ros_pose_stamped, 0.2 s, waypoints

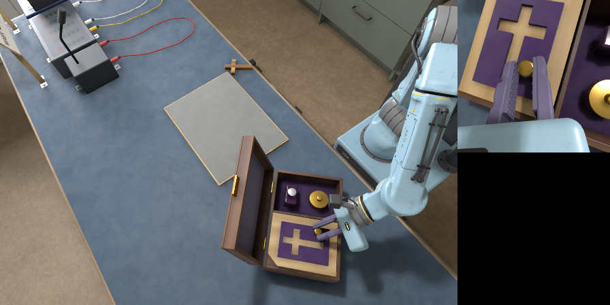R 523 121 102, 77 -28 -57, -35 -94 -2, 17. Camera 760 185 890, -20 -41 -89, -83 56 -7
pose: {position: {x: 0.5227, y: 0.1209, z: 0.1017}, orientation: {x: 0.870, y: -0.163, z: 0.460, w: 0.076}}
gripper: {position: 0.0166}

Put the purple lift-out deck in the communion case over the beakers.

pose: {position: {x: 0.5184, y: 0.1198, z: 0.0997}, orientation: {x: 0.870, y: -0.163, z: 0.458, w: 0.076}}
gripper: {position: 0.0000}
